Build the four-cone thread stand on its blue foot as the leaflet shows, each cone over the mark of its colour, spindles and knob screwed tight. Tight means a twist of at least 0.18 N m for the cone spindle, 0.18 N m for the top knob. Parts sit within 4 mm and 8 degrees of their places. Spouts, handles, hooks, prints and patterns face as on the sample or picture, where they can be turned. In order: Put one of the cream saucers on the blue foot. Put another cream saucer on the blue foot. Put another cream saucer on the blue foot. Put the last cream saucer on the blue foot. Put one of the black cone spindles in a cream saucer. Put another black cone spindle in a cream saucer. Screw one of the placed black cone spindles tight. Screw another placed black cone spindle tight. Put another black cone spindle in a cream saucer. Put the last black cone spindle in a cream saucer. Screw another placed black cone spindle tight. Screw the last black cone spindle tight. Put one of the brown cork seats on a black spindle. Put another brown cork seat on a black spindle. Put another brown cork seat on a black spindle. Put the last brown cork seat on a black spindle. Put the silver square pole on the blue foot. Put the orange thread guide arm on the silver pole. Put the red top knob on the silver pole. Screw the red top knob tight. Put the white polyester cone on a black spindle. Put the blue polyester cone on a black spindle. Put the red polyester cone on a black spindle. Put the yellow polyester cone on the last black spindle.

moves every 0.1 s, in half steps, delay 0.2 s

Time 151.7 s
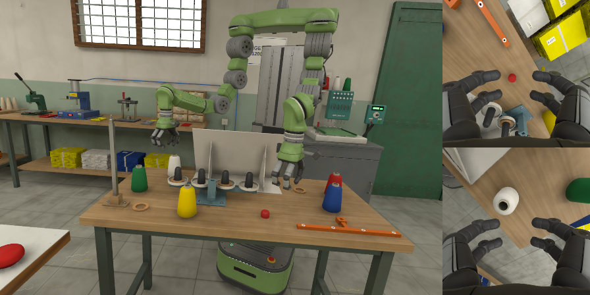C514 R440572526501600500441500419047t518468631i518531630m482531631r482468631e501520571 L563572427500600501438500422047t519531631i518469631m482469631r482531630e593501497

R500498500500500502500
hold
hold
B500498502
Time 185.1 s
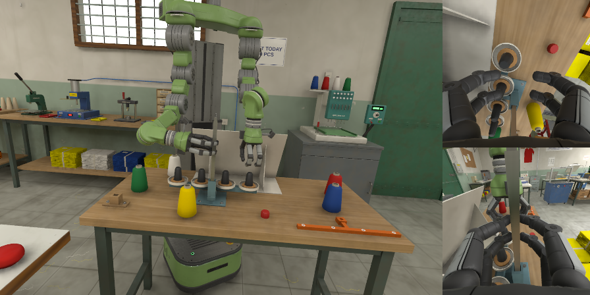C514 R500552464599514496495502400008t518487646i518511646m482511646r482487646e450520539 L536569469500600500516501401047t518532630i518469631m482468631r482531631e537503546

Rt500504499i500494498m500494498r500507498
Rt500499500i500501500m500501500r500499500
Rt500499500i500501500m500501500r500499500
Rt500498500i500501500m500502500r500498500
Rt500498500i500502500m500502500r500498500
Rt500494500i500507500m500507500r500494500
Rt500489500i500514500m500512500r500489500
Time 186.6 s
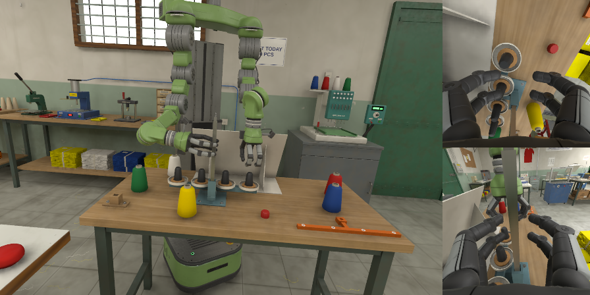C514 R500552464599514496495502400041t518471646i518529647m482528646r482471647e450520539 L536569469500600501516501401047t518532630i518469631m482468631r482531631e537503546

R474498506498500500500
R455494505489502493500
R443486504479502484500
R433468506464504470500
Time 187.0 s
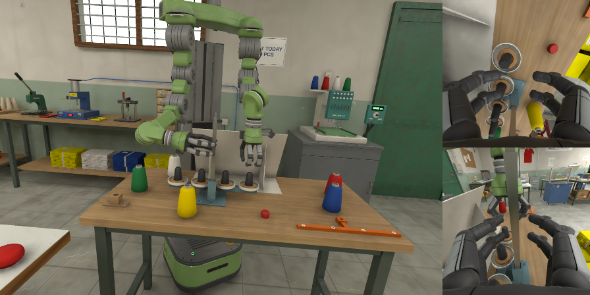C514 R496552464599513495495500400042t518471646i518529647m482529646r482471647e450520539 L536569469500600501516501401047t518532630i518469631m482468631r482531631e537503546

R431446505449504458500
R425422504436508451500
R421402503431514445500
R421388501432520442500
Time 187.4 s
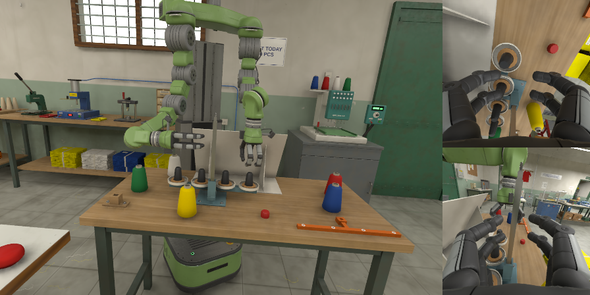C514 R482544464599488492489474404042t518471646i518529647m482529646r482471647e447522535 L536569469500600500516501401047t518532630i518469631m482468631r482531631e537503546

R422382499431524439500
R425386495432530435500
R428396490435538432500e495508472
R434410483440544429500e500504467 Le499492498
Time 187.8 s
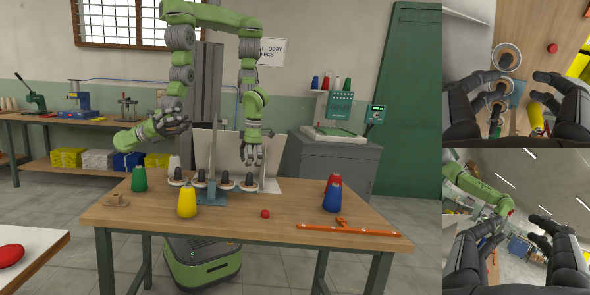C514 R467523464587452493464446424042t518471646i518529647m482529646r482471647e444523532 L536569469500600500516501401047t518532630i518469631m482468631r482531631e537503546

R441420479445548426500
R449432475454552422500
R452442471463556420500
R457452466471558418500
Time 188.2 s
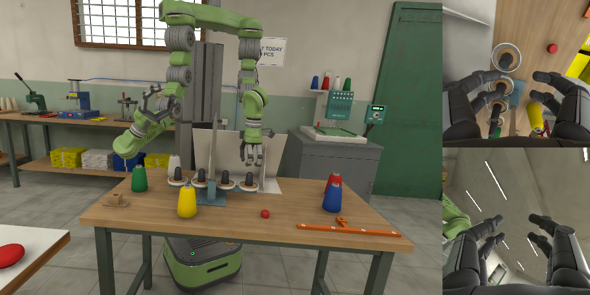C514 R451502460547412503416454472042t518471646i518529647m482529646r482471647e444523523 L536569469500600500516500401047t518532630i518469631m482468631r482531631e537502546

R461458465480560416500
R464464464491560415500
R466468463499558413500
R471472462510554412500
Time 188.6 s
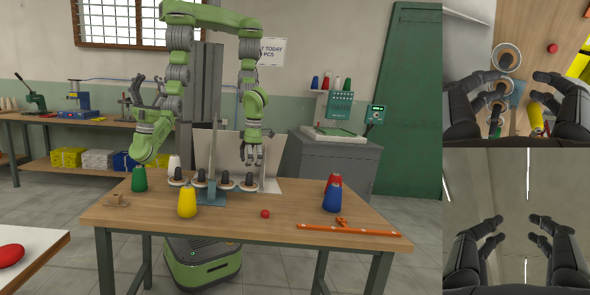C514 R440492453494401512402507516042t518471646i518529647m482529646r482471647e450519514 L536569469500600500516501401047t518532630i518469631m482468631r482531631e537502546

R474480463521548410500
R478488465529542410500
R482496466535538410500
R488508468543530412500
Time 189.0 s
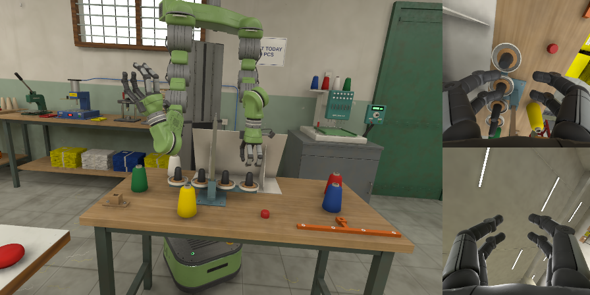C514 R433488446449416516429552548042t518471646i518529647m482529646r482471647e457514508 L536569469500600501516501401047t518532630i518469631m482468631r482531631e537502546

R494518467549522411500
R503536472555514413500
R511550474557508413500
R522570477561496416500
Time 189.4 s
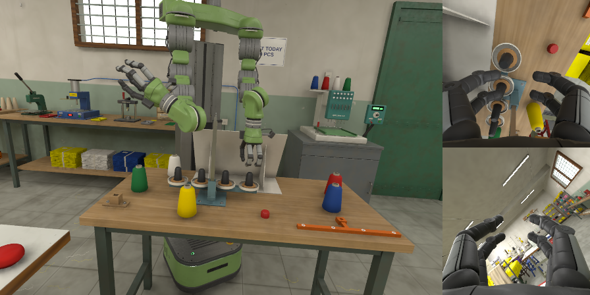C514 R428492439411456513481562577042t518471646i518529647m482529646r482471647e464508504 L536569469500600501516501401047t518532630i518469631m482468631r482531631e537502546

R536582480562486419500
R552588482561478421500
R563584481561472423500
R573580479559462424500
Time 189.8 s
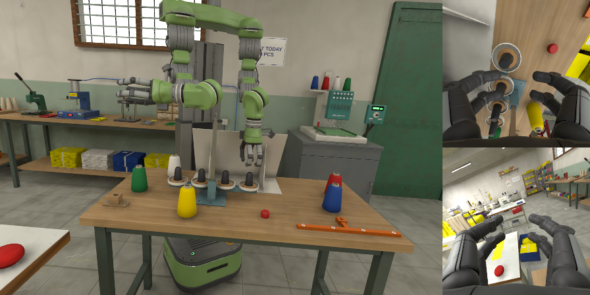C514 R433510432401516504507519598042t518471646i518529647m482529646r482471647e469501502 L536569469500600501516501401047t518532630i518469631m482468631r482531631e537502546

R580580479556454426500
R586578479552448426500
R588574479547442429500
R592574480542438430500
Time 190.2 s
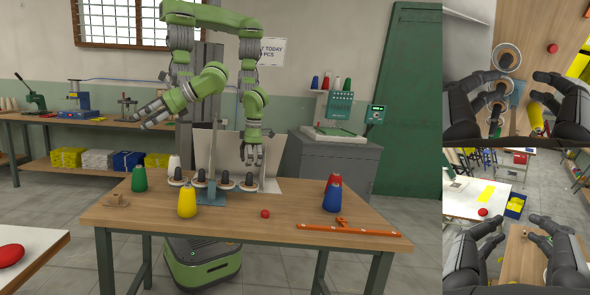C514 R447526428419558497484483597042t518471646i518529647m482529646r482471647e470499501 L536569469500600501516501401047t518532630i518469631m482468631r482531631e537502546

R592572478536436433500
R588568479528436437500
R579560481523440442500
R568550484517450451500
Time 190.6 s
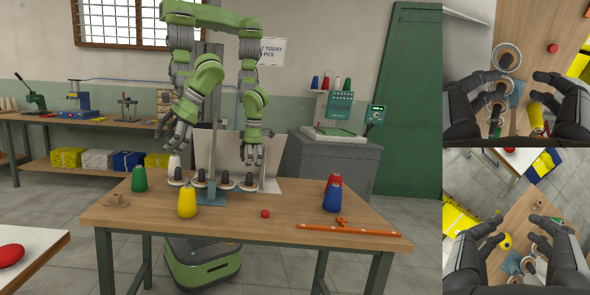C514 R470544422463593495430476568042t518471646i518529647m482529646r482471647e468500498 L536569469500600500516501401047t518532630i518469631m482468631r482531631e537502546

R554538489510460461500
R537526493505472472500
R521516497503482482500
R510508501
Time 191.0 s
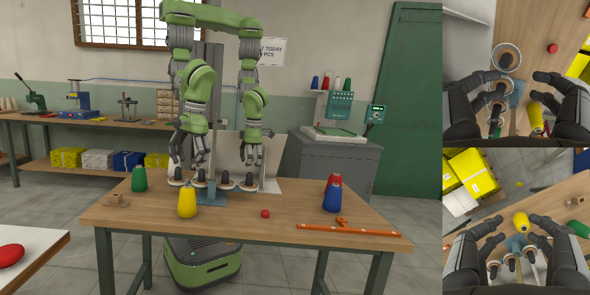C514 R483553419492600498409493540042t518471646i518529647m482529646r482471647e467501494 L536569469500600501516501401047t518532630i518469631m482468631r482531631e537502546

R503502503500498498500
hold
hold
hold
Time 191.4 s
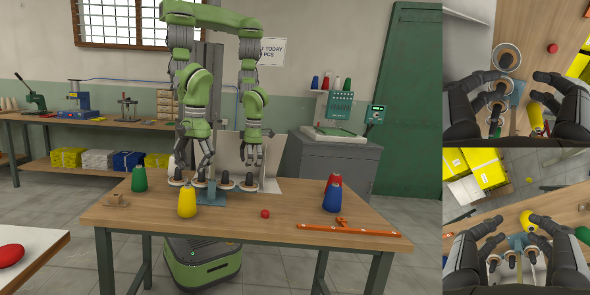C514 R486556418500600500405500532042t518471646i518529647m482529646r482471647e467501493 L536569469500600500516501401047t518532630i518469631m482468631r482531631e537502546

hold
B502502501
B506508504
B513516509
R507498504500500500500 B519524514
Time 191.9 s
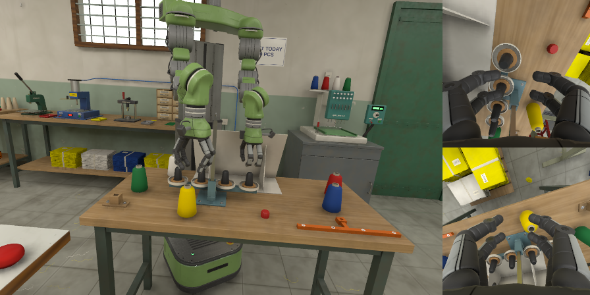C514 R487556418500600500405500532042t518471646i518529647m482529646r482471647e468501493 L537569469500600500516500401047t518532630i518469631m482468631r482531631e539502546

B526532519
R510500501 B532539523
B536546526
B539550528
